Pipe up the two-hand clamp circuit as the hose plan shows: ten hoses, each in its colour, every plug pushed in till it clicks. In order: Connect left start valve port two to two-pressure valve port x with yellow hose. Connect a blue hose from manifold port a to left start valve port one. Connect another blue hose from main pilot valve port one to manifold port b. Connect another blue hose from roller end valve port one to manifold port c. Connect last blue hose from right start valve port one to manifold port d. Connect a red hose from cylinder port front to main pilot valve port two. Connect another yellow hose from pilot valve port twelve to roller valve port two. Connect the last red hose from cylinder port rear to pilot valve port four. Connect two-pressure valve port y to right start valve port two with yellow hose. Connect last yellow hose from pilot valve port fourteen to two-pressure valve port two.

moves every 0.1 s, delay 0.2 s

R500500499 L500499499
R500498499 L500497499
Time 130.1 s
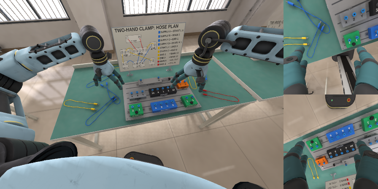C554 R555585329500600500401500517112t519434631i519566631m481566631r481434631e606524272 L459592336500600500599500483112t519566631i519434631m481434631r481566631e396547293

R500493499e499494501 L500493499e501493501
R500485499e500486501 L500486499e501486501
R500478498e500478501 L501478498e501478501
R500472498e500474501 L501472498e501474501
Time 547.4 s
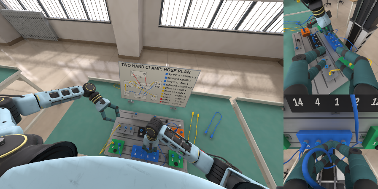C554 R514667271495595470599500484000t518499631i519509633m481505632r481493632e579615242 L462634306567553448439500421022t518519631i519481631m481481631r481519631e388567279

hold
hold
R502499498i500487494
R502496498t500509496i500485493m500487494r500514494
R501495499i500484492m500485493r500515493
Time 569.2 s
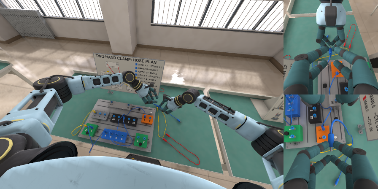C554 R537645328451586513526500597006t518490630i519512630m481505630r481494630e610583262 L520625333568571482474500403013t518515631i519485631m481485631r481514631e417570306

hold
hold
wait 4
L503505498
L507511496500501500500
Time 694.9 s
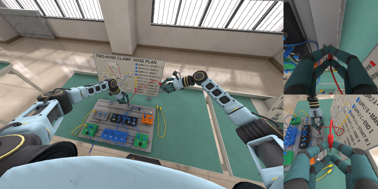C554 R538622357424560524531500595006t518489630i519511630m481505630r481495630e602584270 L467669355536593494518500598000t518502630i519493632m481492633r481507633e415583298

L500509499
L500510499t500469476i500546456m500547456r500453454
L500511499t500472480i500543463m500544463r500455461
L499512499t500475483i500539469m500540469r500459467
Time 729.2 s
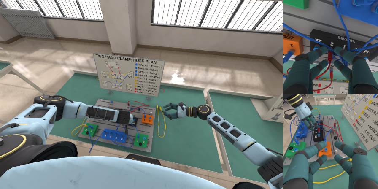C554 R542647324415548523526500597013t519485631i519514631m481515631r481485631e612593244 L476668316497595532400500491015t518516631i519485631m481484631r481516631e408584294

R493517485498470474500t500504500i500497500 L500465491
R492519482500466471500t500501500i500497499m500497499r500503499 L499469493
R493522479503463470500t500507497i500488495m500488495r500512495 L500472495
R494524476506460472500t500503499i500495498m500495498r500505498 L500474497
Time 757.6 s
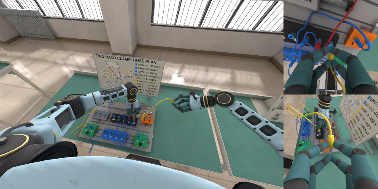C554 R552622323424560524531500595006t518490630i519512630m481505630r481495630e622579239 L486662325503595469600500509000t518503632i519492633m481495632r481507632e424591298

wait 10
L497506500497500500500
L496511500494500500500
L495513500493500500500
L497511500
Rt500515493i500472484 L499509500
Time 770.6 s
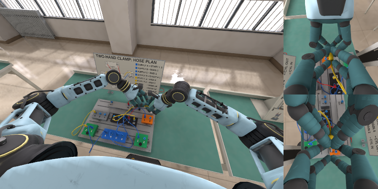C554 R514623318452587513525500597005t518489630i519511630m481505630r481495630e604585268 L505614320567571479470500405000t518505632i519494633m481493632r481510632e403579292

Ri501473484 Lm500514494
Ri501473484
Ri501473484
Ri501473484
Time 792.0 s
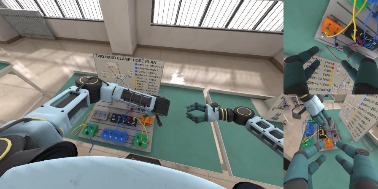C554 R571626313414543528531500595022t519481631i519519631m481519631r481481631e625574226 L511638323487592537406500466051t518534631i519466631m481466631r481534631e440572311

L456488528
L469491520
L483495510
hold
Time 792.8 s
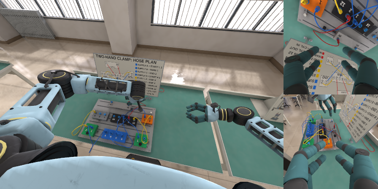C554 R571627313414543528531500595022t519481631i519519631m481519631r481481631e625575226 L490632337487592536406500466051t518534631i519466631m481466631r481534631e422566309

B501497511
B502495523
B504492535
L499500500 B505489546
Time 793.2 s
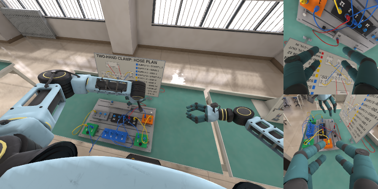C554 R571626313414543528531500595022t519481631i519519631m481519631r481481631e626575228 L490632337486592536406500466051t518534631i519466631m481466631r481534631e422566309

B506487556
B506486564
B507484570
B508483574
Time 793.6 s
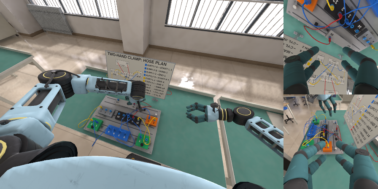C554 R571627313414543528531500595022t519481631i519519631m481519631r481481631e625575226 L490632337486592536406500466051t518534631i519466631m481466631r481534631e422566309

B508482577
B508482577
B508483576
B508484572
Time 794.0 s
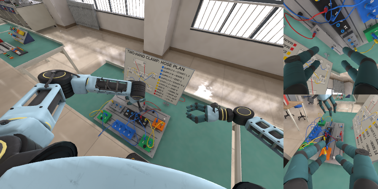C554 R571627313414543528531500595022t519481631i519519631m481519631r481481631e626575230 L490632337486592536406500466051t518534631i519466631m481466631r481534631e421566307

B507485566
B506486558
B505489549
B504491539
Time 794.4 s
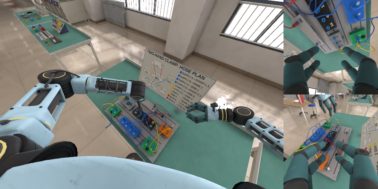C554 R571627313414543528531500595022t519481631i519519631m481519631r481481631e626575229 L490632337487592536406500466051t518534631i519466631m481466631r481534631e421566308

B503494528
B501496515
hold
hold
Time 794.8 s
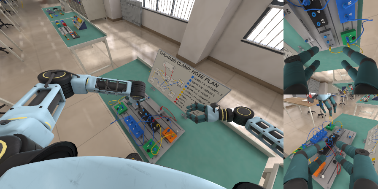C554 R571627313414543528531500595022t519481631i519519631m481519631r481481631e625575226 L490632337486592536406500466051t518534631i519466631m481466631r481534631e422566309

hold
hold
hold
R507503496500506500500t500506500i500495500m500495500r500505500
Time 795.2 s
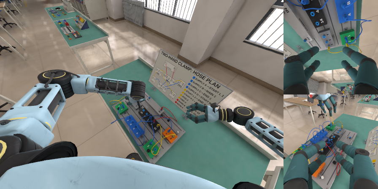C554 R571626313414543528531500595022t519481631i519519631m481519631r481481631e625575226 L490632337486592536406500466051t518534631i519466631m481466631r481534631e423566310

R515506493500512499500
R521508489500517499500t500506500i500494500r500505500
R524509488500519499500t500505500i500494500m500495500r500505500
R525510488500519499500i500495500m500495500r500505500e505474486
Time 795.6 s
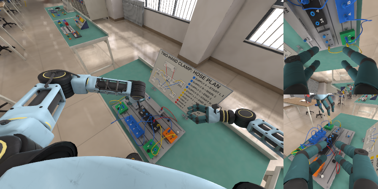C554 R576628311418543538542500591012t519487632i519515631m481515631r481485631e627570222 L490632337486592536406500466051t518534631i519466631m481466631r481534631e422566309

R524510490499519499500t500503499i500497499m500497499r500503499e502482484
R523511490499519499500t500508496i500489495m500489495r500511495e498494479
R522510489499519500500t499500500i500499500m500498500r500501500e494503473
R524510488499519499500t500498501m500500501e490511468
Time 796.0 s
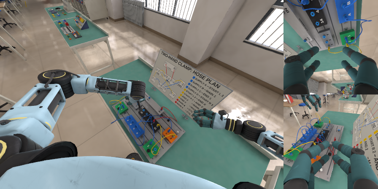C554 R584631309428544554560500580003t519491631i519510631m481511631r481490631e628562216 L490632337486592536406500466051t518534631i519466631m481466631r481534631e422566309

R524509488500519499500
R524510488500519499500
R533513486499526499500e477521460
R547519482498536499500e465529450
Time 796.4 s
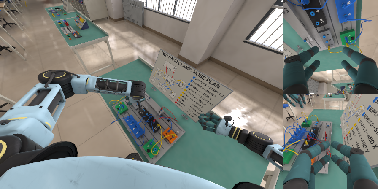C554 R593636306443545569577500564003t519490631i519509631m481509631r481491631e624566204 L490632337486592536406500466051t518534631i519466631m481466631r481534631e422566309

R558525478498546499500e456535450
R562528478498550499500e456535462
R559533490498550500500
R553540509499549500500
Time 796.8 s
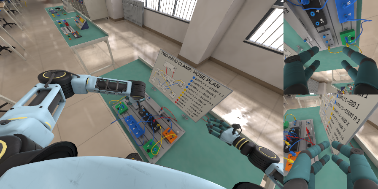C554 R612643300479547586597500524003t519490631i519509631m481509631r481490631e611577188 L490632337486592536406500466051t518534631i519466631m481466631r481534631e422566309

R542547531499544500500e497545542
R529549548498537500500e494553560
R517548556498529499500e484555570
R508546557498523500500e473551573
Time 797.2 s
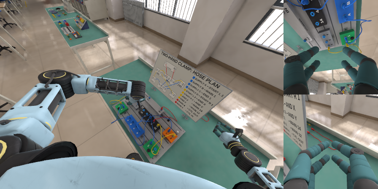C554 R632658306528548583594501467003t519490631i519510631m481509631r481490631e606594199 L490632337486592536406500466051t518534631i519466631m481466631r481534631e423566310

R502544547498516500500
R498543534499509500500
R498537523499504500500
R501528517
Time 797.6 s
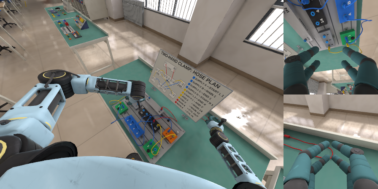C554 R637676323550549571582500443003t519490631i519510631m481509631r481490631e595610221 L490632337486592536406500466051t518534631i519466631m481466631r481534631e423566309

R505519515
R508513514
R506508511
R502504506
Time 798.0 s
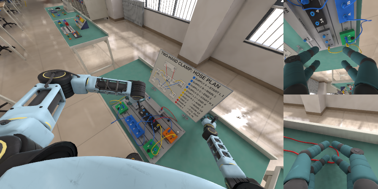C554 R638686330551550570581500441003t519490631i519510631m481509631r481490631e589613234 L490632337486592536406500466051t518534631i519466631m481466631r481534631e423566309

hold
hold
hold
R500500498
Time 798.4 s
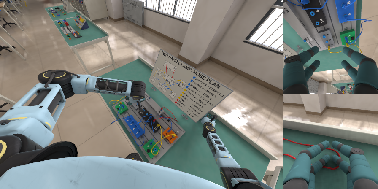C554 R639687332551550570581500441003t519490631i519510631m481509631r481490631e588612237 L490632337487592536406500466051t518534631i519466631m481466631r481534631e423566309

R504500492
R509500482
R516500470r500501500
R522500460
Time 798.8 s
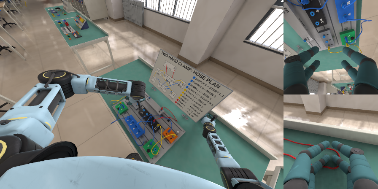C554 R640687331551550570581500441003t519490631i519510631m481509631r481489631e589612235 L490632337487592536406500466051t518534631i519466631m481466631r481534631e423566309

R525500454m500501501
R525500452r500502500
R520500450
R513500448
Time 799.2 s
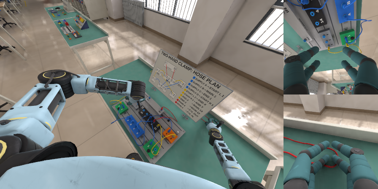C554 R649687315551550570581500441003t519490631i519510631m481509631r481490631e593611224 L490632337487592536406500466051t518534631i519466631m481466631r481534631e423566309

R506500446m500501500
R503500446
R501500446
R499500446r500501499
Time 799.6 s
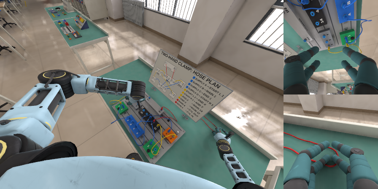C554 R653687296551550570581500441003t519490631i519510631m481509631r481491631e597606210 L490632337487592536406500466051t518534631i519466631m481466631r481534631e423566309

R494500447
R487500448r500500499e505480470
R480500451e501481471
R474500453r500499500
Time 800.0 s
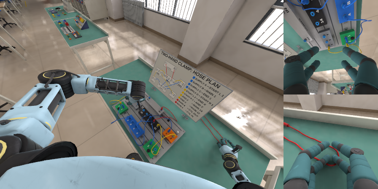C554 R652687280551550570581500441003t519490631i519510631m481509631r481492631e600599198 L490632337486592536406500466051t518534631i519466631m481466631r481534631e423566310

R471500454r500499501
R470500454
R470500454
R469500455
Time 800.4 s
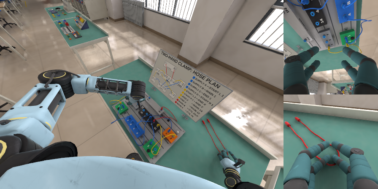C554 R642687261551550570581500441003t519490631i519510631m481509631r481491631e598593188 L490632337486592536406500466051t518534631i519466631m481466631r481534631e423566310

R468500455
R467500456r500499500
R466500458
R463500460
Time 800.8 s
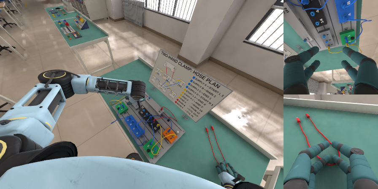C554 R631687245551550570581500441003t519490631i519510631m481509631r481491631e595588180 L490632337486592536406500466051t518534631i519466631m481466631r481534631e423566310

R461500462
R461500462
R461500462e486495489
R461500462m500501501e486496491
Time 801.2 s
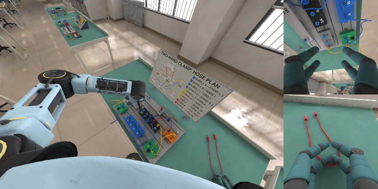C554 R618687231551550570581500441003t519490631i519510631m481509631r481491631e589585175 L490632337486592536406500466051t518534631i519466631m481466631r481534631e423566310

R461500462
R462500464
R468500470m500501500
R476500477
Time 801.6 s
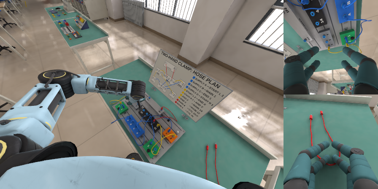C554 R607687219551550570581500441003t519490631i519510631m481510632r481491631e584584171 L490632337486592536406500466051t518534631i519466631m481466631r481534631e423566310

R486500486
hold
Rm500499500
hold
